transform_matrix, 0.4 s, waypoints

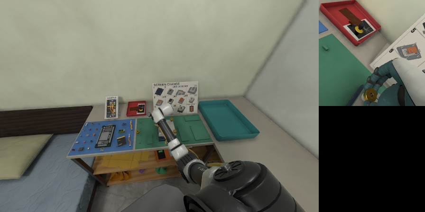R 551 -338 65, 0 0 -100, 97 -23 0, 16, tips 11 30 124, 24 59 124, 6 63 125, -10 43 56, -22 42 51. Base. Head -32 40. Camera 72 -48 695, 64 -40 -65, -52 -85 1
matrix: 0.234 0.972 -0.002 0.551 0.972 -0.234 0.003 -0.338 0.002 -0.002 -1.000 0.065; gripper: 0.016; thumb: 0.011 0.030 0.124; index: 0.024 0.059 0.124; middle: 0.006 0.063 0.125; ring: -0.010 0.043 0.056; little: -0.022 0.042 0.051
base: 0.000 0.000 0.000
head: -0.551 0.698

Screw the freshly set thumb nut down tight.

matrix: 0.237 0.972 -0.006 0.550 0.972 -0.237 -0.001 -0.338 -0.003 -0.006 -1.000 0.067; gripper: 0.019; thumb: 0.011 0.027 0.124; index: 0.024 0.062 0.124; middle: 0.006 0.066 0.125; ring: -0.010 0.041 0.058; little: -0.021 0.042 0.051
base: 0.000 0.000 -0.001
head: -0.548 0.698
